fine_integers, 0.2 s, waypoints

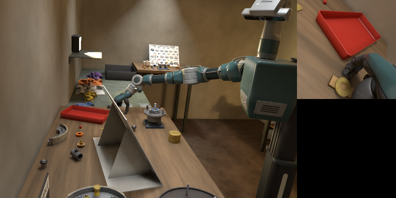R 719 -359 15, 1 1 -100, 90 43 2, 52, tips 14 13 124, 24 80 126, 6 80 126, -10 40 66, -22 39 60. Base. Camera 342 1031 555, 14 -95 -29, -98 -17 8
71866,-35899,1471,16698,26547,226,5240,1426,1252,12417,2355,8000,12565,587,7983,12570,-986,4047,6622,-2154,3931,5983,0,0,0

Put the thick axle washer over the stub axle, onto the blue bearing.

71837,-35934,1264,16702,26551,215,5041,1496,1474,12470,2354,7859,12566,586,7845,12572,-987,4048,6632,-2131,3925,5900,2,6,1
